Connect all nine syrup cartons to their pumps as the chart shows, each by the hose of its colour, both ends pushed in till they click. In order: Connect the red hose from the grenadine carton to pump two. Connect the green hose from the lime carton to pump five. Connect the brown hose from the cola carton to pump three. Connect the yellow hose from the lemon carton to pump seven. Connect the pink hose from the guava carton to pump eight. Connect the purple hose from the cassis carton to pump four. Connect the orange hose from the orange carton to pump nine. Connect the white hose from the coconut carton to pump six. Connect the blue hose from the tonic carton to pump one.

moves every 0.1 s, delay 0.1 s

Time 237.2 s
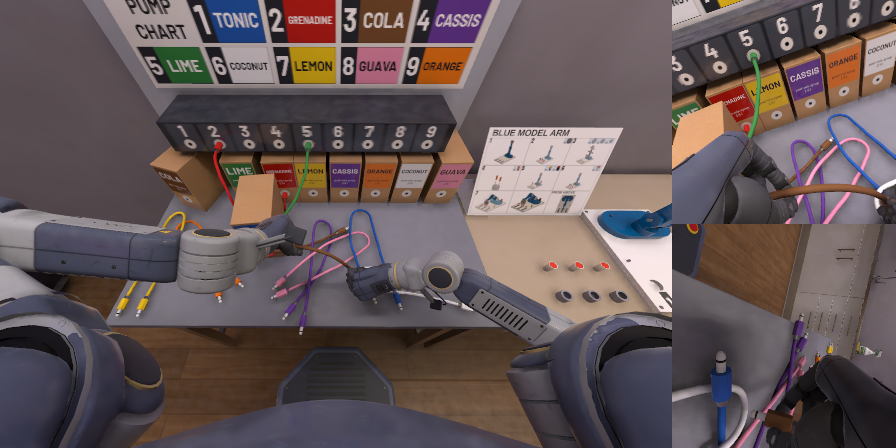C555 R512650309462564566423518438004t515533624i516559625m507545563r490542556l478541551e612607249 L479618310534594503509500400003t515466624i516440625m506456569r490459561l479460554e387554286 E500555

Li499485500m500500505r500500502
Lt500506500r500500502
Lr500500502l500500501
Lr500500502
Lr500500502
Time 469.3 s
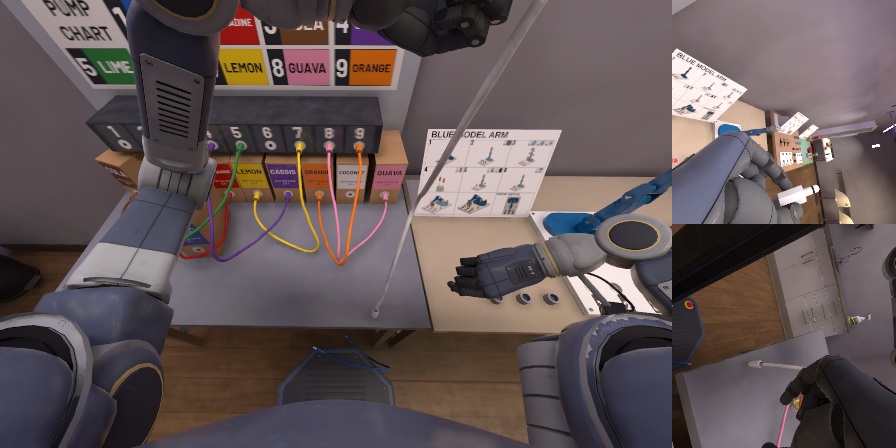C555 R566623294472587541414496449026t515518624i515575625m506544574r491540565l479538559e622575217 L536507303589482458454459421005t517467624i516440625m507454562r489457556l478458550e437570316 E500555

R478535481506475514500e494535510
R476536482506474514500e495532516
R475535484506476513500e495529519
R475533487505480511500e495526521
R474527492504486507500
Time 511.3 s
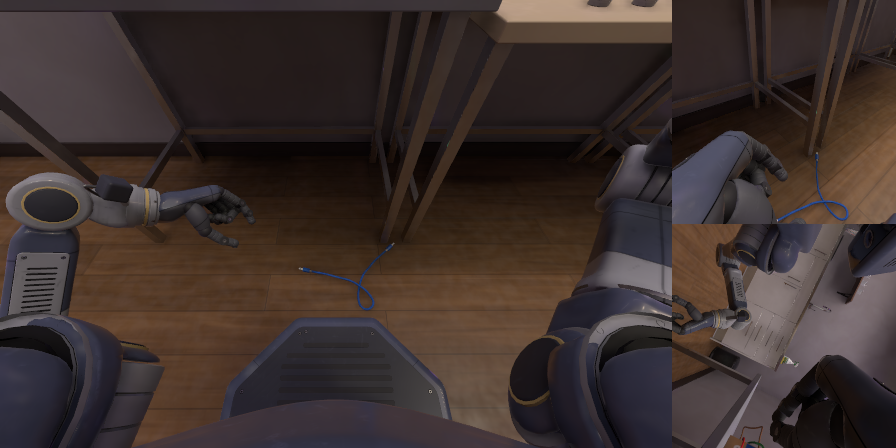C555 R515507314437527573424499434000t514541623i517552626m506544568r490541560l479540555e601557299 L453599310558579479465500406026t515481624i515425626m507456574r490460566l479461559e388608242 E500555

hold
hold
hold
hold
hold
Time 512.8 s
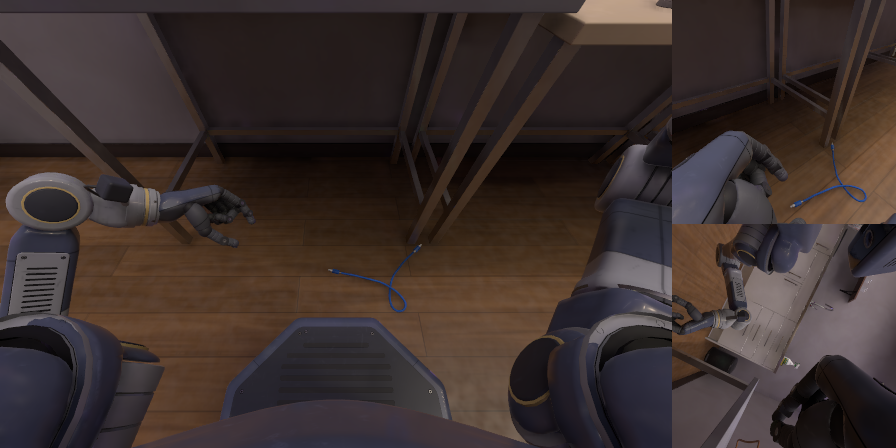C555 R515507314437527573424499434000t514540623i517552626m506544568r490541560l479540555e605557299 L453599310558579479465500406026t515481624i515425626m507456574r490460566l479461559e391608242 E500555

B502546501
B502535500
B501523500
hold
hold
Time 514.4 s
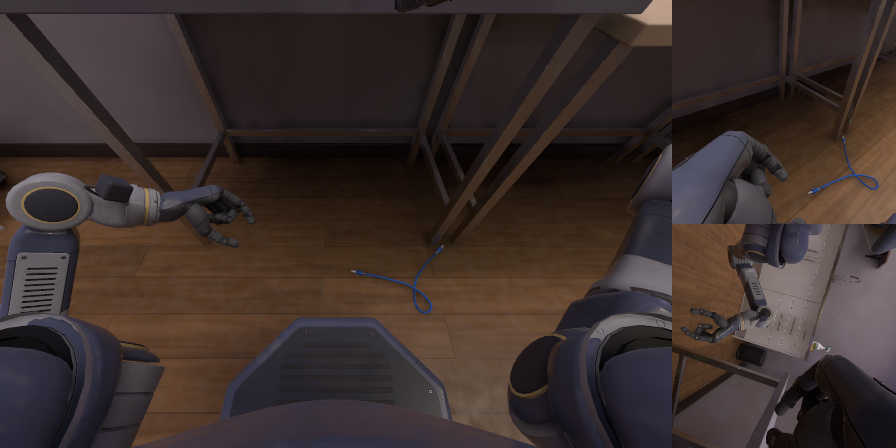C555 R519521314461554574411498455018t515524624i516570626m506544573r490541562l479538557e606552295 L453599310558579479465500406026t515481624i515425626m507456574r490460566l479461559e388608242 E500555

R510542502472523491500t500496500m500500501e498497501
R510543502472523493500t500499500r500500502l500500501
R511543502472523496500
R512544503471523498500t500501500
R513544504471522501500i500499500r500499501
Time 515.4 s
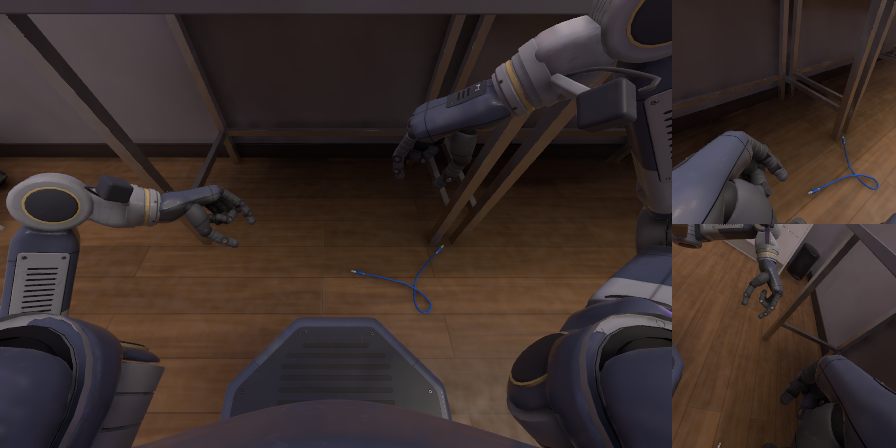C555 R533570315496600495407498538027t515518624i515576626m506544574r490540566l478539559e614568285 L453599310558579479465500406026t515481624i515425626m507456574r490460566l479461559e388608242 E500555

R516547503476522515500e508552460
R516547502478522517500e501556455
R513548504483520515500e493554456
R509549506489518511500e487548460
R502550510494515506500e484539467
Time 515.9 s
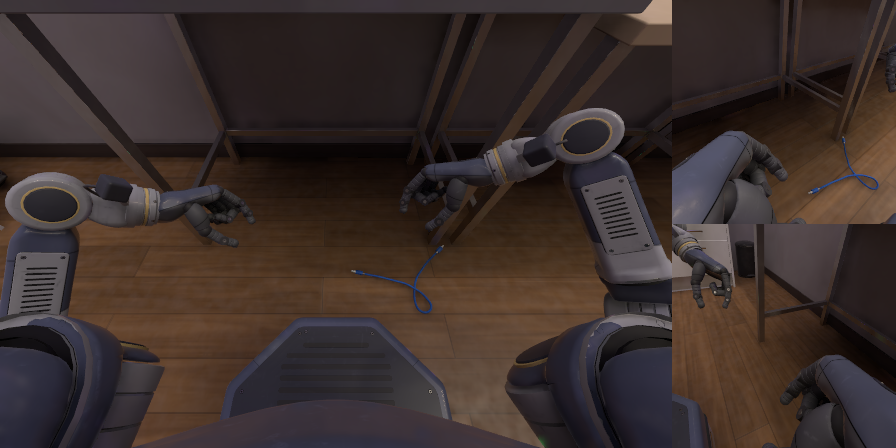C555 R539596316460583462431499573027t515518624i515576626m506544574r490540566l478539559e616597264 L453598310558579479465500406026t515481624i515425626m507456574r490460566l479461559e388608242 E500555

R497550512498513503500e482532474
R496551513500512500500e480529477
R496551513501512499500e479527479
R495550514501512500500e477525481
R495550514500511500500e475524482
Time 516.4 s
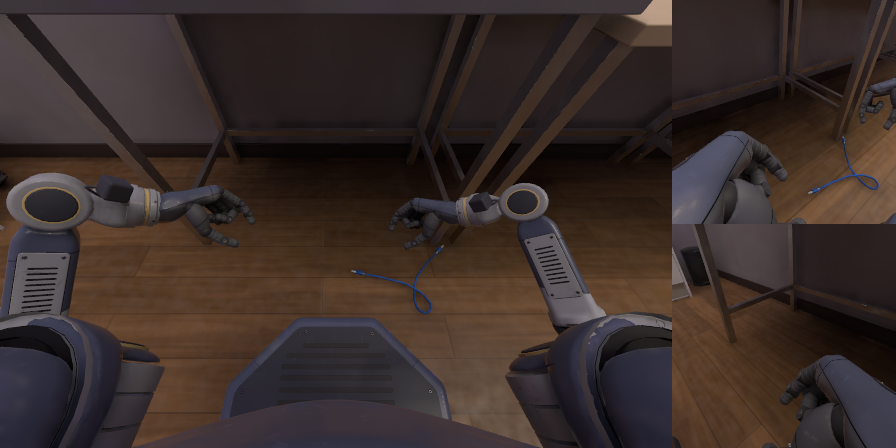C555 R538624322445578470452500588027t515518624i515576626m506544574r490540566l478539559e605615249 L453599310558579479465500406026t515481624i515425626m507456574r490460566l479461559e388608242 E500555

R495551513500511500500e474521483
R495551513501512500500e474519484
R496551513501512500500
R495550513500512500500
R495549511500511500500
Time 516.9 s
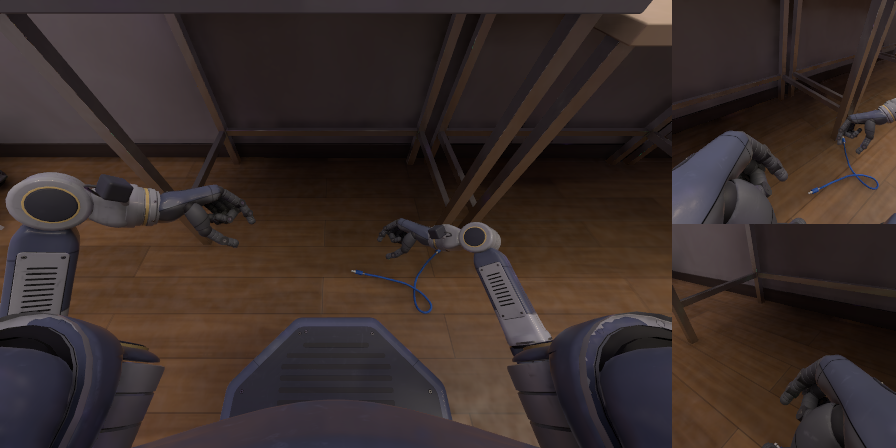C555 R535652331439577482472500596027t515518624i515576626m506544574r490540566l478539559e591627240 L453599310558579479465500406026t515481624i515425626m507456574r490460566l479461559e388608242 E500555

R495549509500511499500
R494549505500512499500e478508491
R492550502500512500500e492502493
R493551501501511500500e504498499
R493552500501511500500e508497505
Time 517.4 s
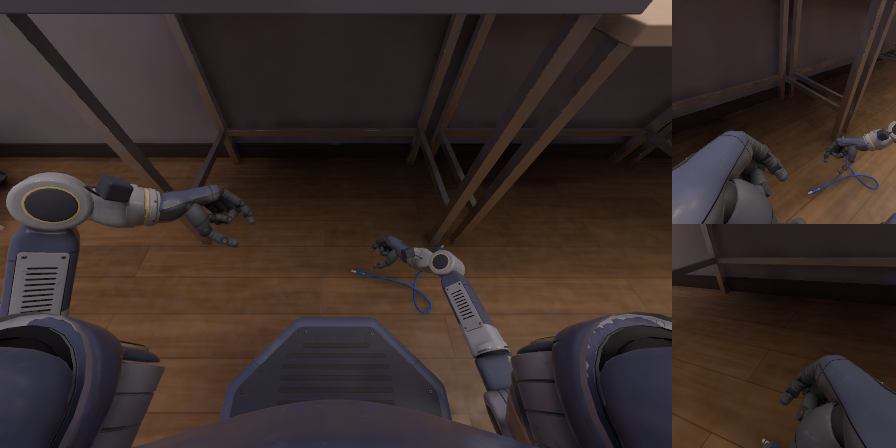C555 R531680335436577495493500600027t515518624i515576626m506544574r490540566l478539559e579632236 L453599310558579479465500406026t515481624i515425626m507456574r490460566l479461559e388608242 E500555

R494551499500512500500e500501507
R494548500500511500500
R495537500500508500500
R497524500500506500500
R499511500
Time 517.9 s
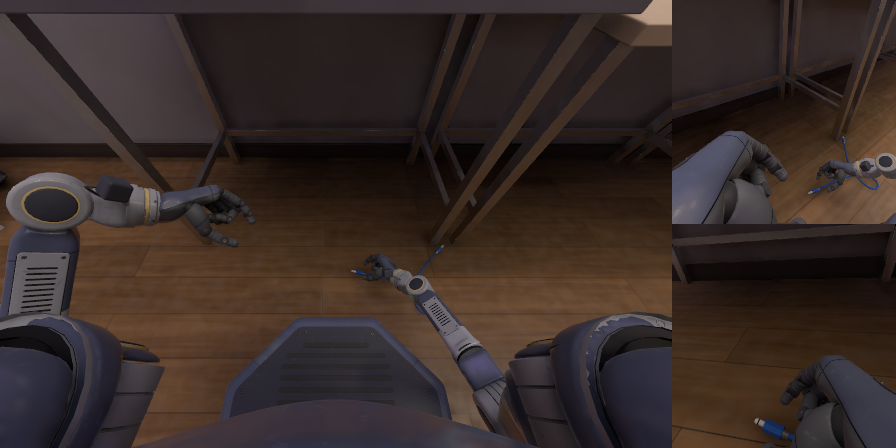C555 R528706336436577508512500599027t515518624i515576626m506544574r490540566l478539559e575634238 L453599310558579479465500406026t515481624i515425626m507456574r490460566l479461559e388608242 E500555

hold
hold
hold
hold
R497506505t500504500i500495499
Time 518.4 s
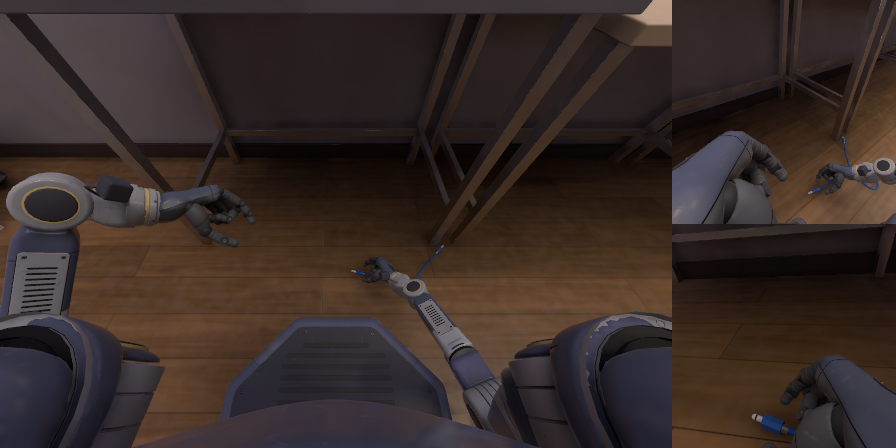C555 R527709336437577509515500599027t515518624i515576626m506544574r490540566l478539559e572635238 L453599310558579479465500406026t515481624i515425626m507456574r490460566l479461559e388608242 E500555

R493513509i500494499
R491517508t500504500i500495500
R494518506t500504500i500496500
R497517504t500504500i500496500
R499514502t500504500i500495500
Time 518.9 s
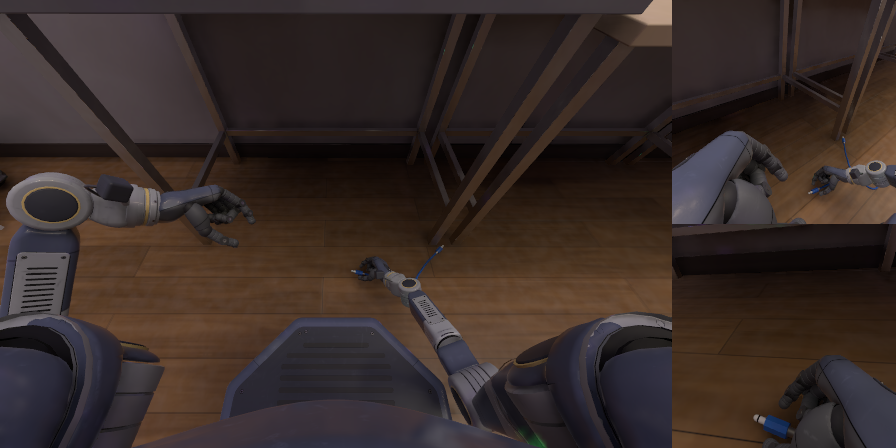C555 R524716339436577509514501599019t515523624i515570625m506544574r490540566l478539559e567636245 L453599310558579479465500406026t515481624i515425626m507456574r490460566l479461559e388608242 E500555

R500508501t500504500
Rt500504500i500496500
R500501499t499505500i500496500
Rt499506500i500495500
Rt499505500i500494500
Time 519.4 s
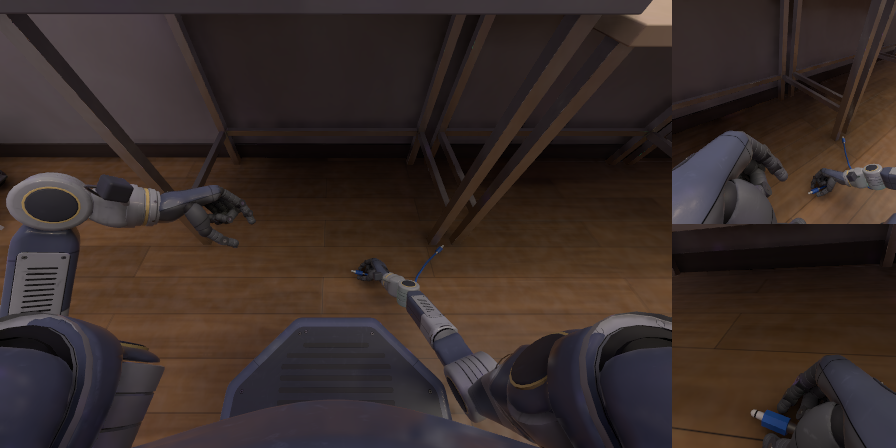C555 R524720340436577509515500599012t516527625i516565626m506544574r490540566l478539559e566636248 L453599310558579479465500406026t515481624i515425626m507456574r490460566l479461559e388608242 E500555

Rt499506500i500493500
Rt499506499i501492499
R499500498t499501499i501492499
R499492498t500513496i502483494m500500499r500500499l501501499
R500480498t502525490i504473488m500500497r500500497l501501498
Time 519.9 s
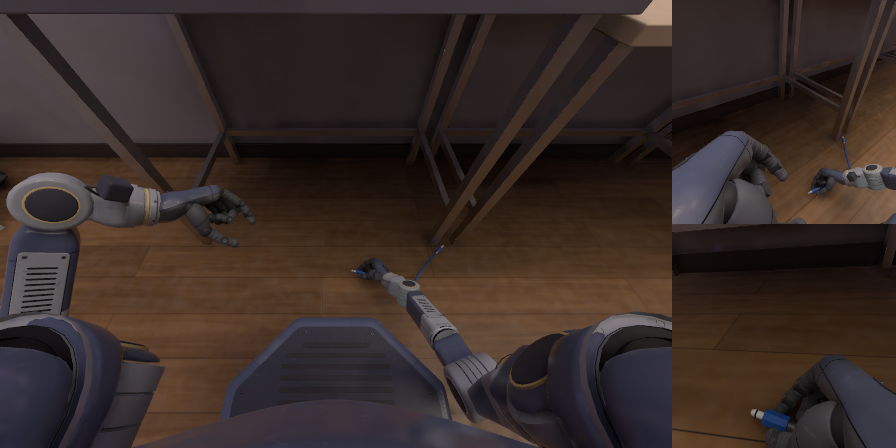C555 R524719340437577510515500599006t516532625i516561627m506544574r490540566l478539559e566636248 L453599310558579479465500406026t515481624i515425626m507456574r490460566l479461559e388608242 E500555

R502470499499499502500t504529489i505474488l501501497e512498485
R503466498497499503500t504524492i503481492m500500497r500500497e519496487
R506462496495499504500t505528489i503476489m500500497r500500497l500500498e522494487
R507456494494499505500t506531487i505473487m500500497l500500498e522493487
R508452493493499506500t506534485i505469484m500500497r500500497l500500498e522492489
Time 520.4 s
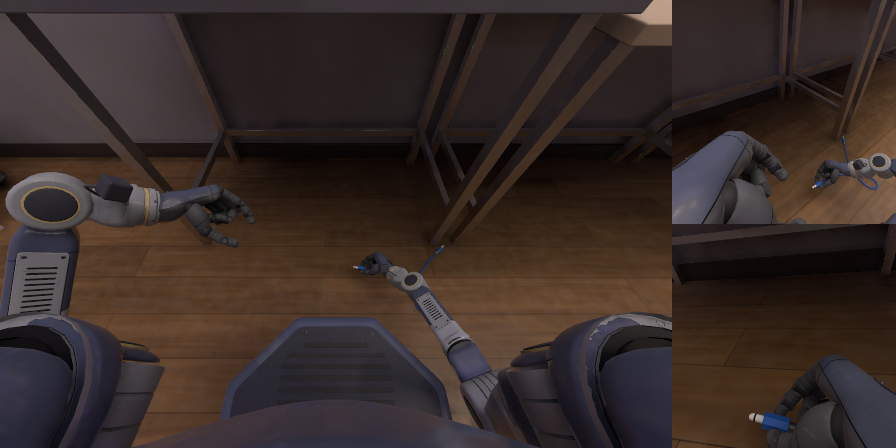C555 R526704339434575506514504599004t514532624i516558626m506544570r491540562l479540556e573635240 L453599310558579479465500406026t515481624i515425626m507456574r490460566l479461559e388608242 E500555

R509451493492499506500t506535484i506468483m500500497l500501498e522491492
R509450493492499506500m500500497r500500497l500501498e530487498
R509450494493498507500m500500497r499501498l500501498e532485502
R508450494493498507500
R508450494493498507500t507534484m500501498r500501499l500501499
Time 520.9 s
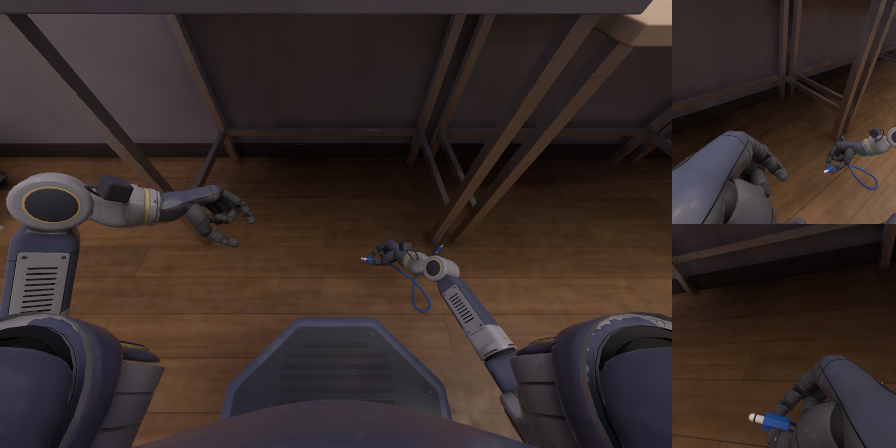C555 R530677335427568495511519598003t514533624i516558626m507544565r490540558l479541552e587629237 L453599310558579479465500406026t515481624i515425626m507456574r490460566l479461559e388608242 E500555

R508450494493498506500
R508450494493498506500r500501499l500501499
R508454494493498506500
R507461495494497505500e518488509
R505472496496498504500m500500499r500501499e514490508
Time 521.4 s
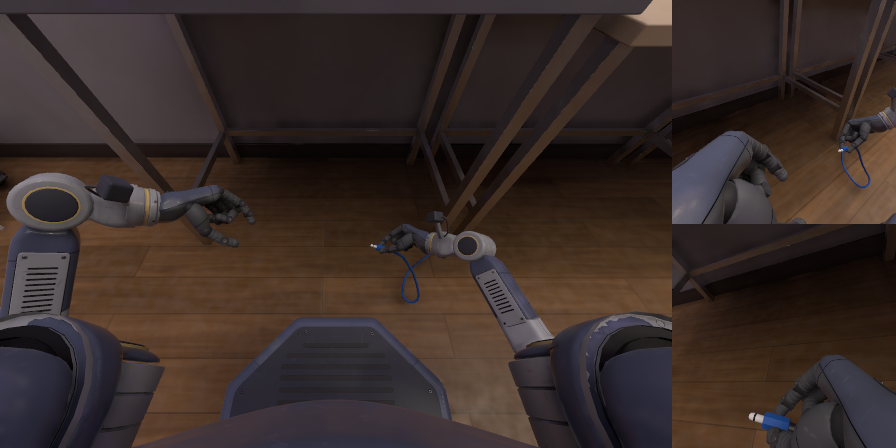C555 R535650331420558485506533594003t515533624i516558626m507545563r490542557l478542551e596623239 L453599310558579479465500406026t515481624i515425626m507456574r490460566l479461559e388608242 E500555

R502487498t506532485i505471485
Rt506529488i505473488r499501499
R500500500t505521492i503481492m500500499r499501499l500500499
Rt504517495i502485495
hold
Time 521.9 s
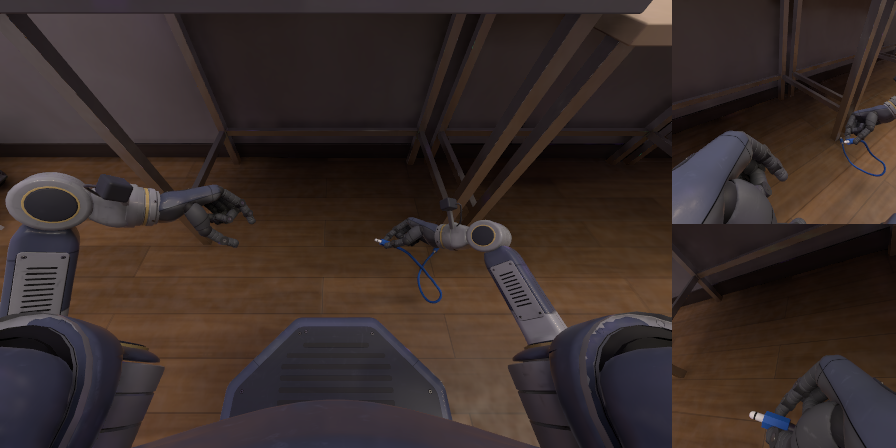C555 R536643330418555481503536593004t516533624i516559626m507545562r490543556l478542551e600620241 L453599310558579479465500406026t515481624i515425626m507456574r490460566l479461559e388608242 E500555

Ri502484494l501500500
hold
hold
hold
hold
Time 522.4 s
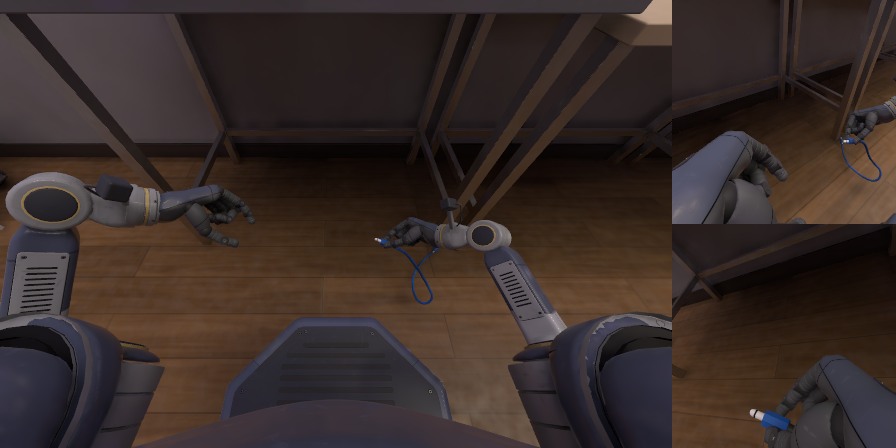C555 R536643330418555481503536593004t517533625i516559626m507545562r490543555l478542550e600620241 L453599310558579479465500406026t515481624i515425626m507456574r490460566l479461559e388608242 E500555

hold
hold
hold
hold
hold
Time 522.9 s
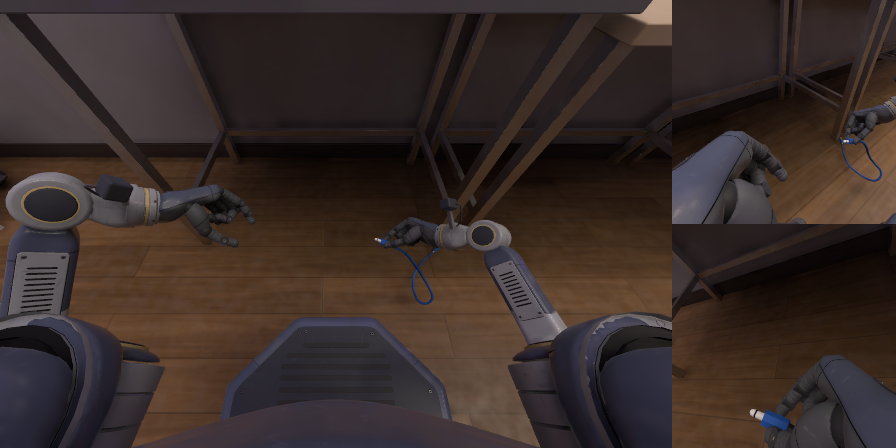C555 R536643330418555481503536593004t517533625i516559626m507545562r490543555l478542550e600620241 L453599310558579479465500406026t515481624i515425626m507456574r490460566l479461559e388608242 E500555

Rt501517494m500500501
hold
hold
hold
hold
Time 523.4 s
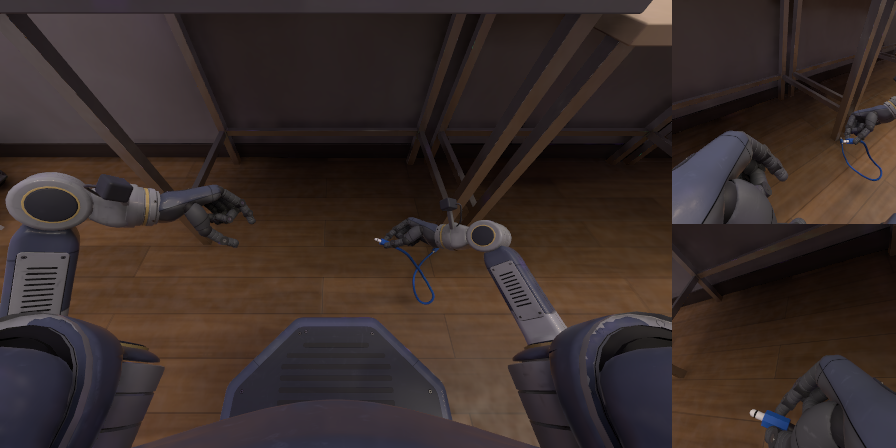C555 R536643330418555481503536593004t517533625i515560626m507545563r490543555l478542550e600620241 L453599310558579479465500406026t515481624i515425626m507456574r490460566l479461559e388608242 E500555

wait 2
R500490497499500502500
R499480495497501505500
R499471493496502507500
R499465491495502509500
R499461490495501510500
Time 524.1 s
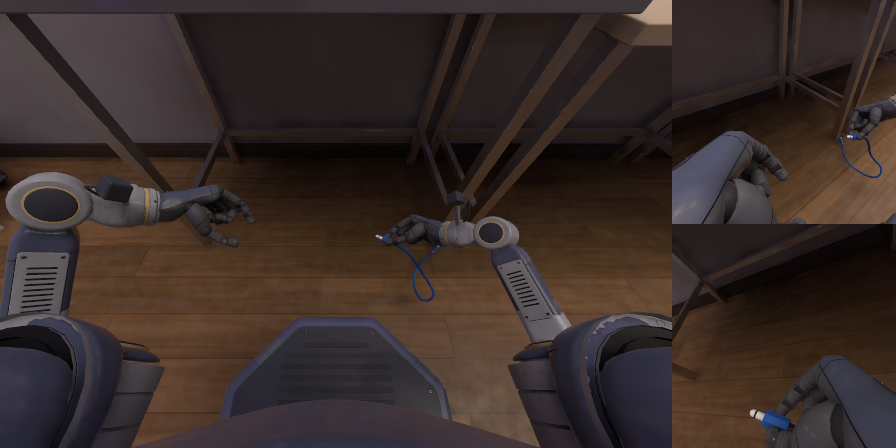C555 R535633328414547481502541591004t517533625i515560626m507545563r490543555l478542550e601619240 L453599310558579479465500406026t515481624i515425626m507456574r490460566l479461559e388608242 E500555

R498461490495500510500t501518494i503481493r500500501e508493501
R498461490496500510500e508492502
R498461490496499510500t501516494i503483494e507494502
R498461489496499510500t502518494i503482493e505495504
R498462490497498510500t503521492i504478491e505495504
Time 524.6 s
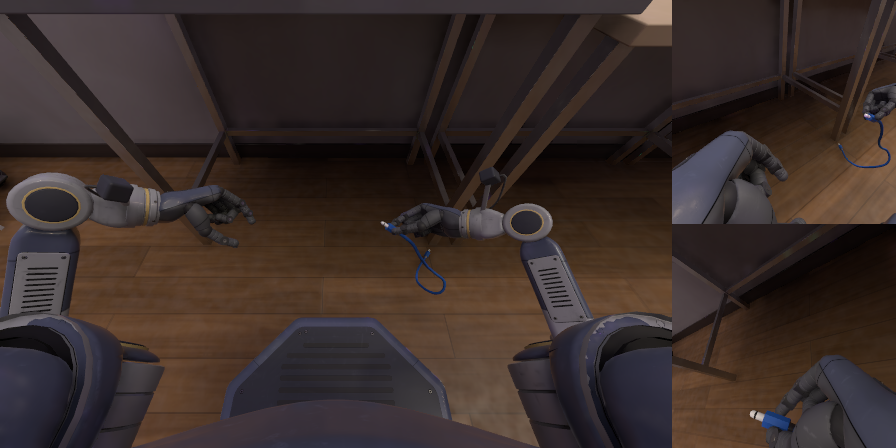C555 R534613323407530478495547588004t516533624i515560626m507545563r490543556l478542550e604617241 L453599310558579479465500406026t515481624i515425626m507456574r490460566l479461559e388608242 E500555

R497462490498497510500t502516495i503483494r500500499e505495505
R497461490498497510500t502519493i503480492e505495506
R498461490498497510500t502516494i503484494e505496507
R498461490499497510500e505495507
R497461490500497510500t502520493i503480493e505494508
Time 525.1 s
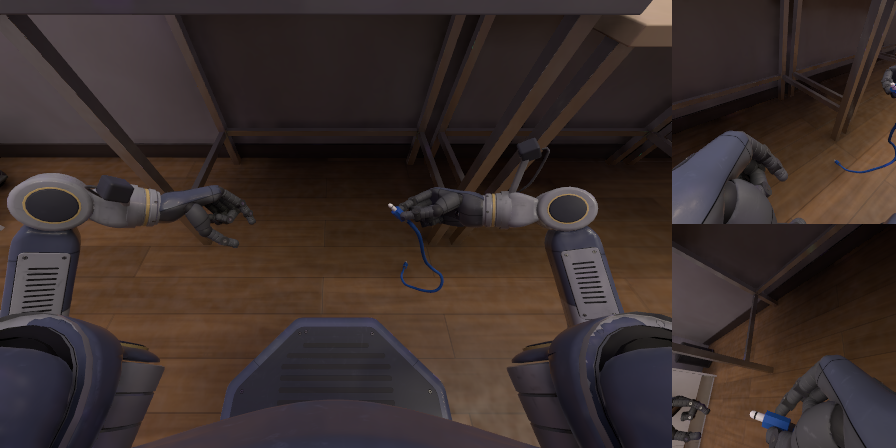C555 R533591317404512473482550585004t516533624i515559626m507545563r490543555l478542550e607614244 L453599310558579479465500406026t515481624i515425626m507456574r490460566l479461559e388608242 E500555

R497461490501496510500t503523491i504477490e505494509
R498462491502496509500t503519493i504480492
R498463491502496509500t503522491i504477490
R498469492502497507500t503526490i504474489
R498477494501498506500t504528488i501471486
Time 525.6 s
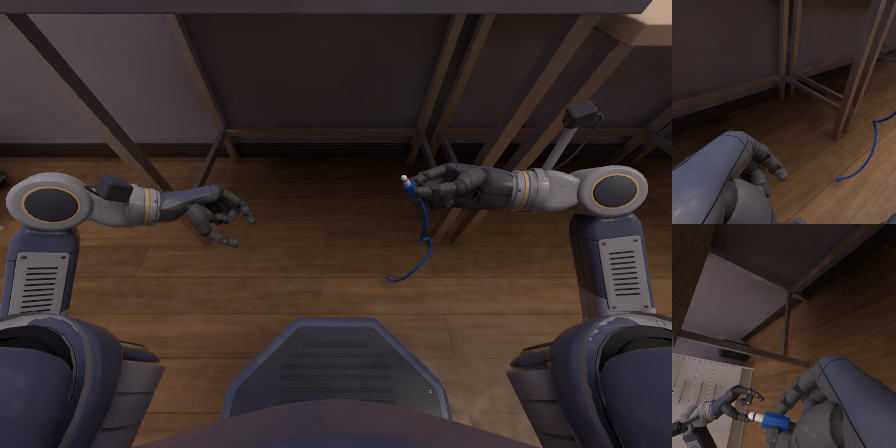C555 R531570312406496467468544584003t516534624i520559626m507545563r490543555l478542550e610610249 L453599310558579479465500406026t515481624i515425626m507456574r490460566l479461559e388608242 E500555

R499487496t507526489i498472486
Rt510523491i501476489
Rt510515495i501484494m500500499r500501500
Ri501484494
Rt505516494
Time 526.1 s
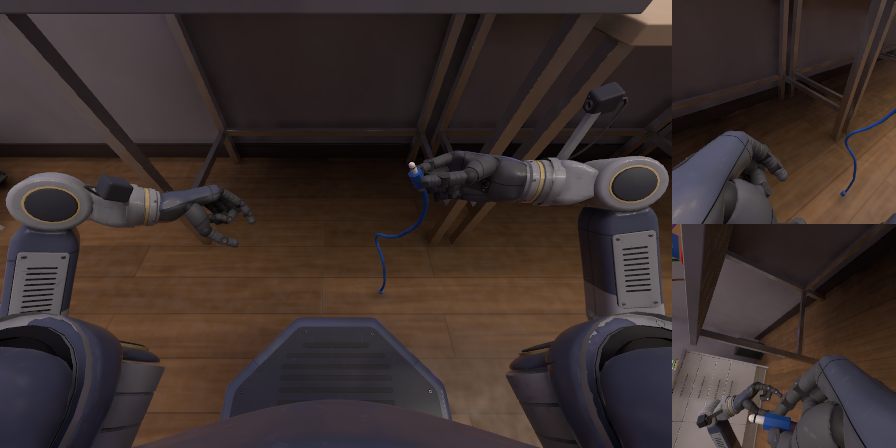C555 R531563310407492465465542584004t516533624i516559626m507545562r490543555l478542550e611609251 L453599310558579479465500406026t515481624i515425626m507456574r490460566l479461559e388608242 E500555

Rt501517495i502485495m500500501
hold
hold
Rt500515495i503483494
hold
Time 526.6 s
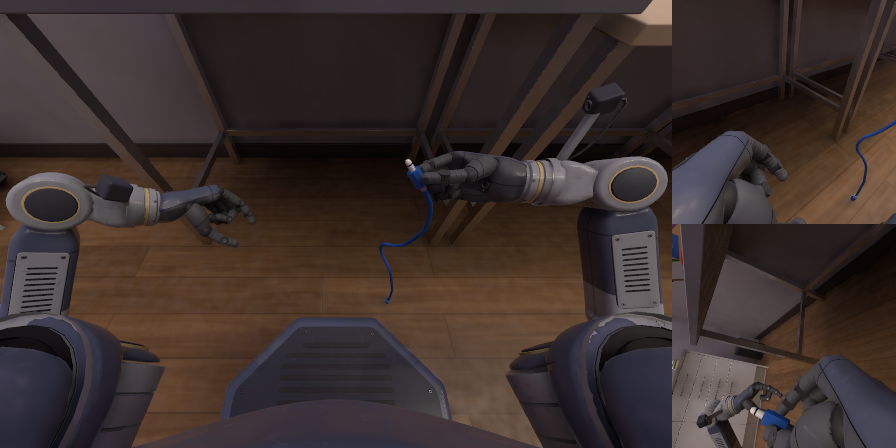C555 R531563310407492465465542584003t519534624i515560626m507545563r490544556l478542550e610609251 L453599310558579479465500406026t515481624i515425626m507456574r490460566l479461559e388608242 E500555

hold
hold
hold
hold
hold
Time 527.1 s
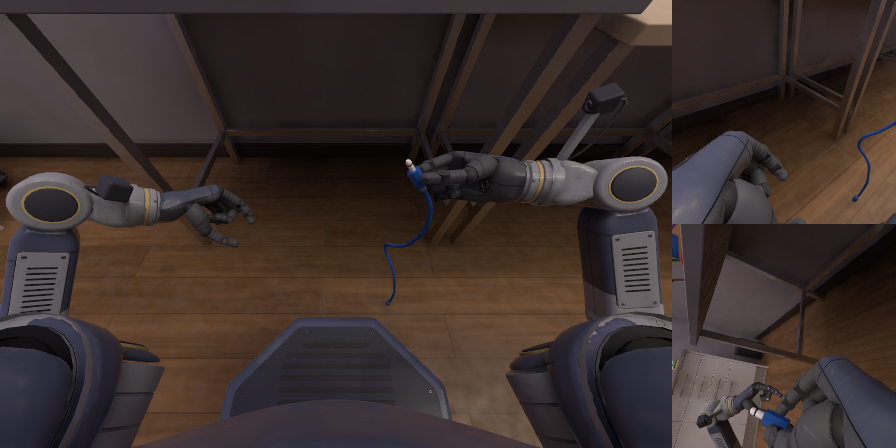C555 R531563310407492465465542584004t518534624i516560626m507545563r490544556l478542550e610609251 L453599310558579479465500406026t515481624i515425626m507456574r490460566l479461559e388608242 E500555

Rt499515495
hold
hold
hold
hold
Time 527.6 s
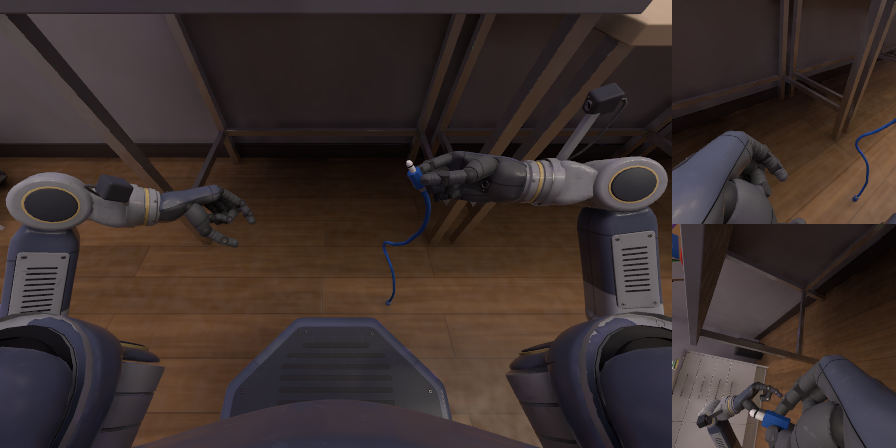C555 R531563310407492465465542584003t517534624i516560626m507545563r490544556l478542550e610609251 L453599310558579479465500406026t515481624i515425626m507456574r490460566l479461559e388608242 E500555

hold
hold
hold
hold
hold
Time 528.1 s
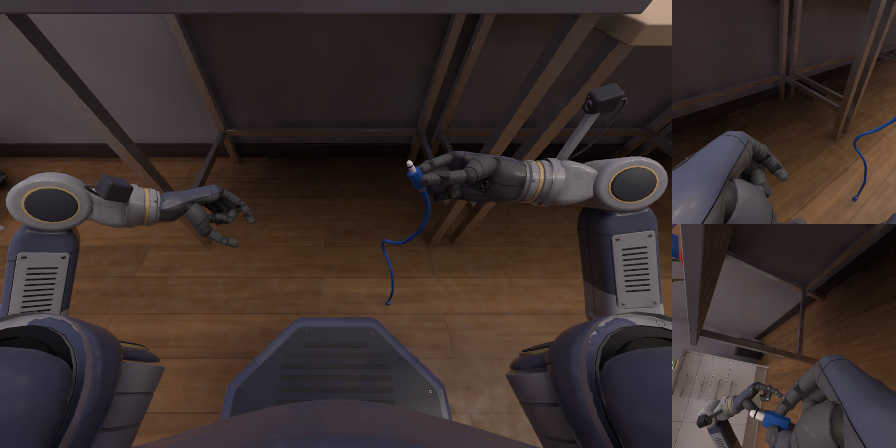C555 R531563310407492465465542584003t516534624i516560626m507545563r490544556l478542550e610609251 L453599310558579479465500406026t515481624i515425626m507456574r490460566l479461559e388608242 E500555

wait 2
R500499499 L500499499
R500496499e501495499 L500496499e500497500
R500493499e501491499 L500493500e500493500
R500490499e500489499 L500490500e500490500
R500487499e500487500 L500487500e500487500
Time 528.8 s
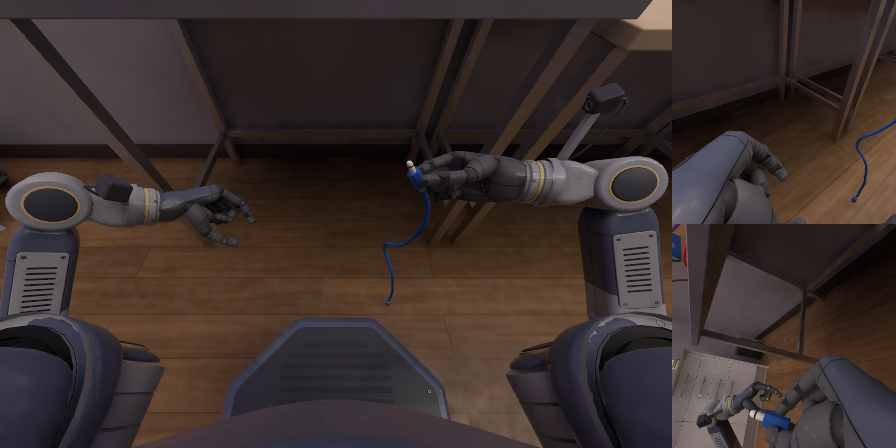C555 R531563310407492465465542584003t516534624i516560626m507545563r490544556l478542550e611609250 L453599310558579479465500406026t515481624i515425626m507456574r490460566l479461559e388609242 E500555

R500483499e500484500 L500483499e500484500
R500480500e500481501 L500481499e500481500
R500478500e501479502 L500478499e499479501
R500476500e502477503 L500475500e498477503
R500475499e502477502 L500475500e498477503
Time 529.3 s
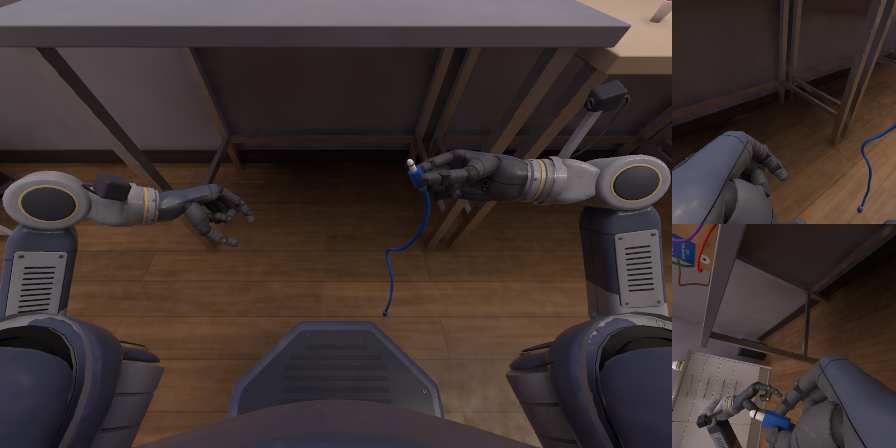C555 R531562310407492465465542584003t516534624i516560626m507545563r490544556l478542550e611609251 L453598310558579479465500406026t515481624i515425626m507456574r490460566l479461559e387609242 E500555

R500477499e501478501 L500477499e499479501
R500479499e500480500 L500480499e500480500
R500480499e499481500 L500481500e501481500
R500480499e499480500 L500480500e501480500
R500480499e500479500 L500479499e500480500
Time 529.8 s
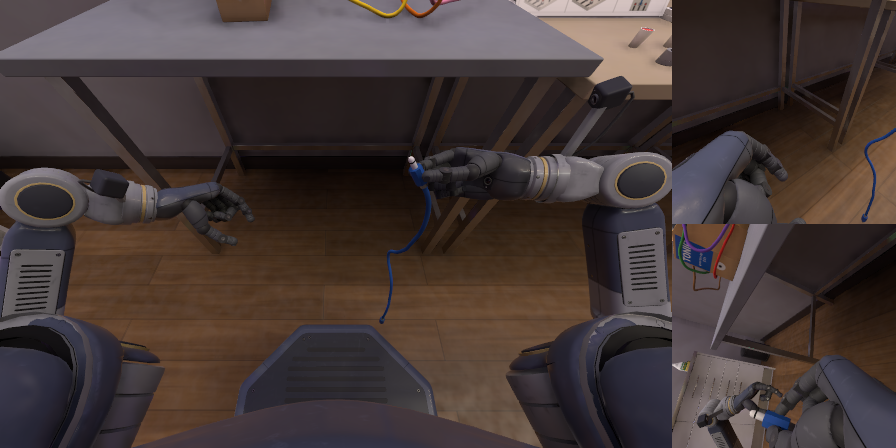C555 R531561310407492465465542584003t516534624i516560626m507545563r490544556l478542550e612609251 L453597310558579479465500406026t515481624i515425626m507456574r490460566l479461559e387608243 E500555

R501481500e500480500 L500480499e500481499
R500480500e500480501 L500480499e500480500
R500480499e500480501 L500480499e500480500
R500480499e500481500 L500481499e500481500
R500481499e500481500 L500481500e501481500
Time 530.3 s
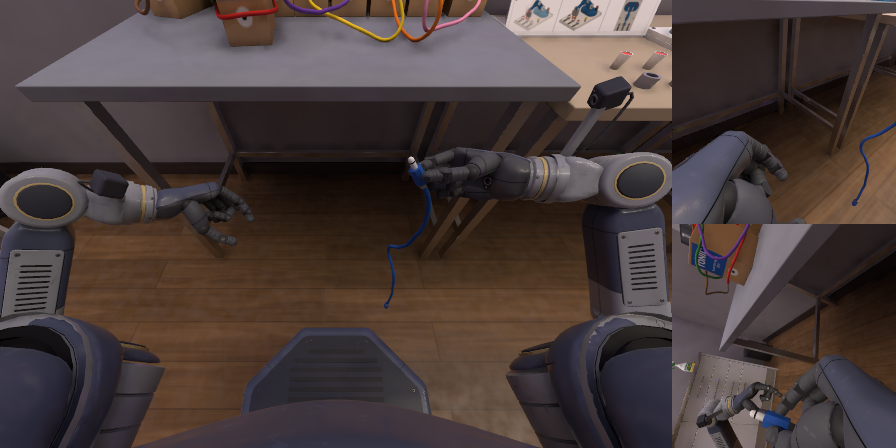C555 R531562310407492465465542584003t516534624i516560626m507545563r490544556l478542550e612609251 L453597310558579479465500406026t515481624i515425626m507456574r490460566l479461559e387608243 E500555

R500479499e500480501 L500479500e500480501
R500479499t501514495i503482493e500480501 L500479499e500480501
R500480499e500480501 L500480499e500480500
R500480499e500480500 L500480499e500480500
R500480499e500480500 L500480499e500480500
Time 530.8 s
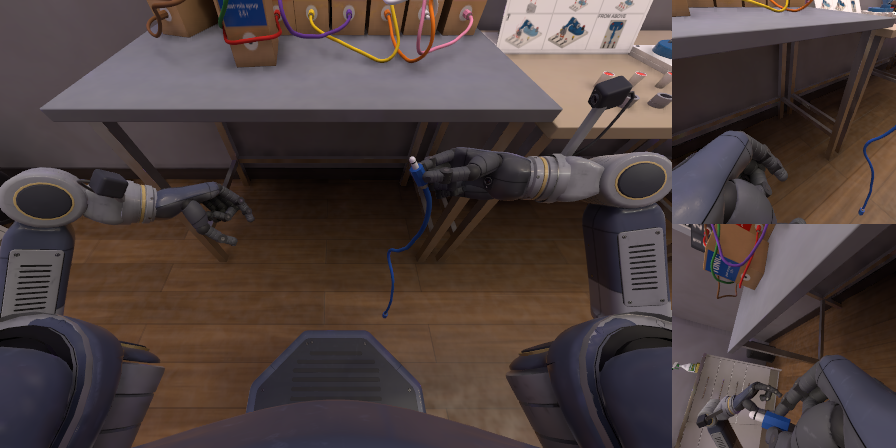C555 R531561310407492465465542584004t516532624i516559626m507545563r490544556l478542550e612608251 L453597310558579479465500406026t515481624i515425626m507456574r490460566l479461559e387607243 E500555

R500480499e500480500 L500480499e500481500
R500480499t502517494i502484494e500480501 L500480500e500481500
R500480499e500480501 L500480500e500481500
R500480500e500480501 L500480499e500481500
R500480499e500481500 L500481499e501481500
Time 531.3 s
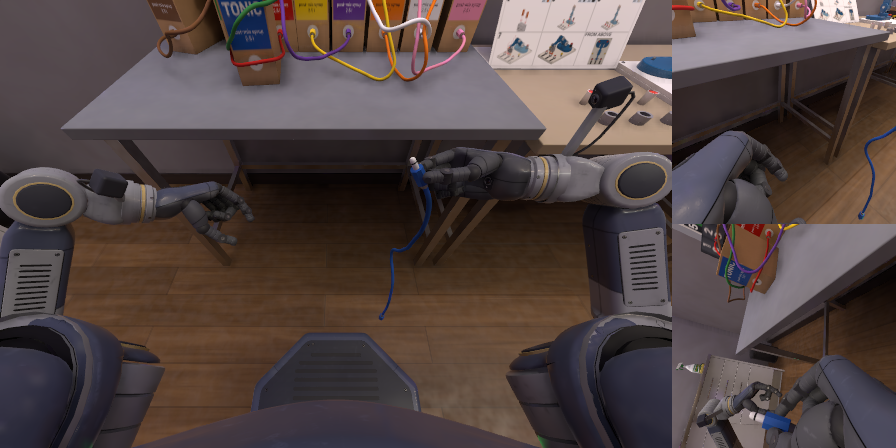C555 R531561310407492465465542584004t515533624i516559626m507545563r490544556l478542550e612609251 L453597310558579479465500406026t515481624i515425626m507456574r490460566l479461559e387608243 E500555

R500481499e499481500 L500481499e501481500
R500481499e499481500 L500481499e501481500
R500479499e500479501 L500479499e500479500
R500478499e501478501 L500478499e499478501
R500479499e500480501 L500479500e500480501
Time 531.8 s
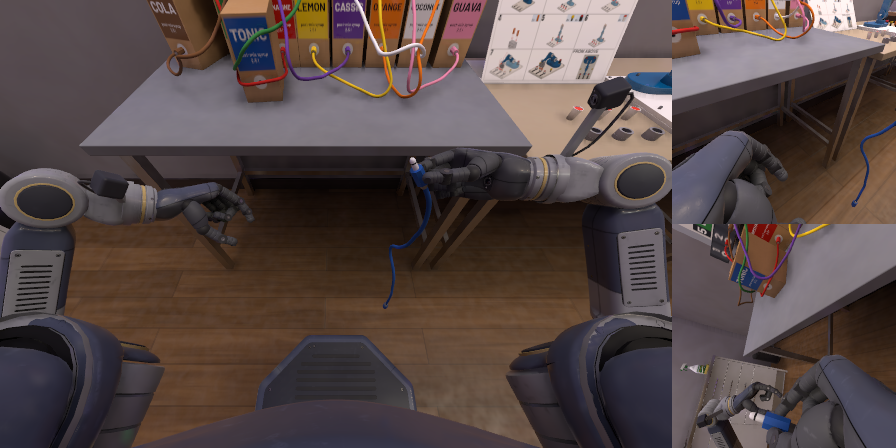C555 R531561310407492465465542584004t515533624i516559626m507545563r490544556l478542550e611609251 L453597310558579479465500406026t515481624i515425626m507456574r490460566l479461559e387608243 E500555

R500480499e500480500 L500480500e500480500
R500480499e500480500 L500480499e500480500
R500480499e500480501 L500480499e500480500
R500480499e500480501 L500480499e500481500
R500481499e500481500 L500481499e501481500
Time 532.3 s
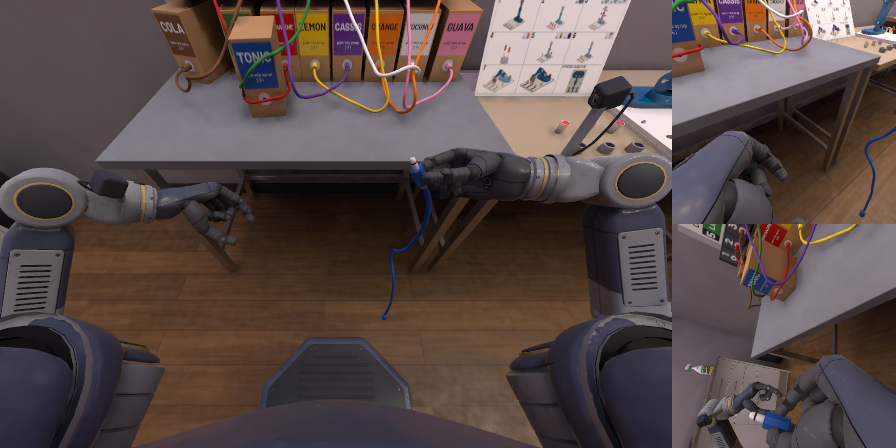C555 R531561310407492465465542584004t515533624i516559626m507545563r490544556l478542550e612609251 L453597310558579479465500406026t515481624i515425626m507456574r490460566l479461559e387608243 E500555

R500480499t504517495e500480500 L500480499e501481500
R500479499e500479501 L500479499e500479500
R500479499e500479501 L500479499e500479500
R500479499e500480501 L500479499e500480500
R500480499e500480500 L500480499e501481500
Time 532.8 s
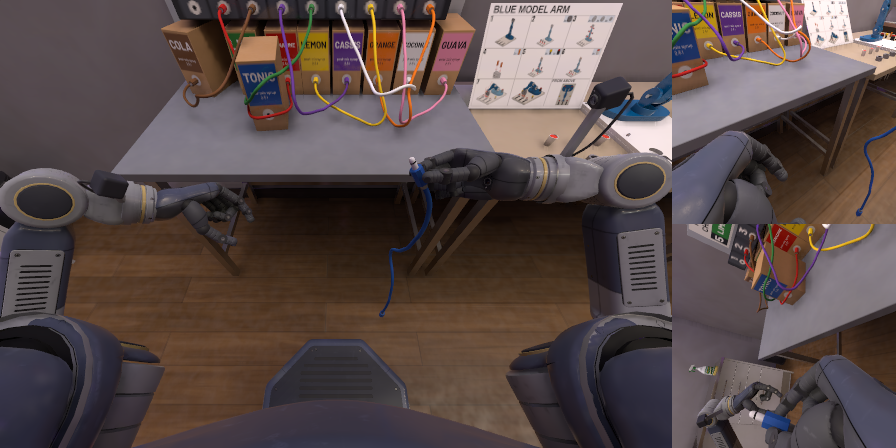C555 R531562310407492465465542584004t516533624i516559626m507545563r490544556l478542550e612609251 L453597310558579479465500406026t515481624i515425626m507456574r490460566l479461559e387608243 E500555

R500482499e499481499 L501482499e501481499
R500484499e498483498 L500484499e502482498
R500486499e498485498 L500486499e502485498
R500490499e499489499 L500490499e502489499
R500493499e500493500 L500493499e500494500
